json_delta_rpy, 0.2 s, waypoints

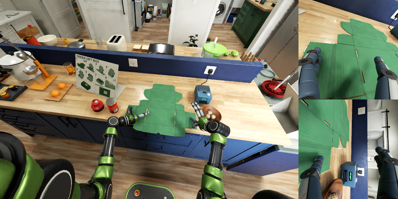R 631 -227 995, 87 44 -23, 20 11 97, 126, tips 0 -72 147, 12 74 147, -12 74 147. L 614 158 950, 84 -24 -48, -16 -96 21, 126, tips 0 75 145, 12 -74 147, -12 -73 147. Base. Head 8 50. Camera 107 10 1711, 64 9 -77, 14 -99 0

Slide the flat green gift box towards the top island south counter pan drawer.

{"right": {"position": {"x": -30.7, "y": 1.6, "z": -4.7}, "rotation": {"roll": -0.1, "pitch": 0.5, "yaw": 0.5}, "thumb": {"thumb_x": 0.0, "thumb_y": -14.2, "thumb_z": -6.6}, "index": {"index_x": 0.0, "index_y": -0.1, "index_z": 0.0}, "middle": {"middle_x": 0.0, "middle_y": -0.1, "middle_z": 0.0}}, "left": {"position": {"x": -32.6, "y": 0.2, "z": -5.7}, "rotation": {"roll": -1.6, "pitch": 1.2, "yaw": 0.4}, "middle": {"middle_x": 0.0, "middle_y": -2.2, "middle_z": -1.1}}, "base": {"forward": 0.2, "left": 0.0, "turn_left": 0.0}}
